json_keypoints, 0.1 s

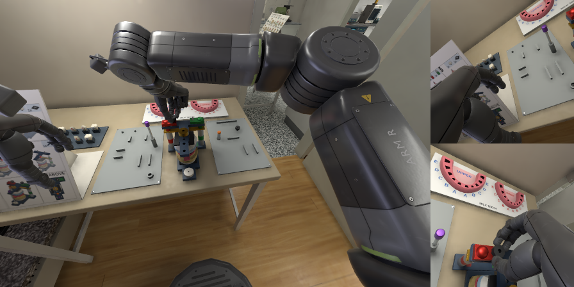R 564 33 978, -1 0 -100, 92 -39 -1, 13, tips 14 33 124, 24 61 124, 6 61 125, -10 42 57, -21 41 51. L 394 248 1013, 1 0 -100, -99 -17 -1, 74, tips 15 -2 124, 24 -91 126, 7 -92 125, -10 -40 66, -21 -39 59. Base. Camera 169 -16 1252, 67 -16 -72, -20 -98 4
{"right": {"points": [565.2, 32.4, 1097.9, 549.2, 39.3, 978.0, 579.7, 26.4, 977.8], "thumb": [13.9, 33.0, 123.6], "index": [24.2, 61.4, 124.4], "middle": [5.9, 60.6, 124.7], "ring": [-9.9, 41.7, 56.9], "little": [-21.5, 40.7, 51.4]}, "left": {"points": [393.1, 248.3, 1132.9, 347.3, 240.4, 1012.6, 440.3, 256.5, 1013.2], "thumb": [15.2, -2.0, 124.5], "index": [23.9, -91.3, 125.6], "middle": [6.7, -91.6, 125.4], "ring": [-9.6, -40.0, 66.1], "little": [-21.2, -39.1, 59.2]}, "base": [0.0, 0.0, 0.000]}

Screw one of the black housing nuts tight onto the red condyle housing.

{"right": {"points": [564.7, 34.8, 1098.8, 557.3, 41.6, 978.8, 571.2, 26.9, 978.9], "thumb": [17.1, 45.8, 119.7], "index": [23.1, 56.9, 122.9], "middle": [5.8, 55.3, 122.6], "ring": [-10.4, 42.1, 56.6], "little": [-21.3, 41.3, 50.7]}, "left": {"points": [392.8, 248.2, 1132.7, 346.9, 240.4, 1012.4, 440.2, 256.5, 1013.0], "thumb": [15.2, -1.6, 124.5], "index": [23.9, -91.4, 125.5], "middle": [6.7, -91.8, 125.4], "ring": [-9.7, -40.0, 66.2], "little": [-21.0, -39.1, 59.2]}, "base": [0.1, -0.1, 0.000]}
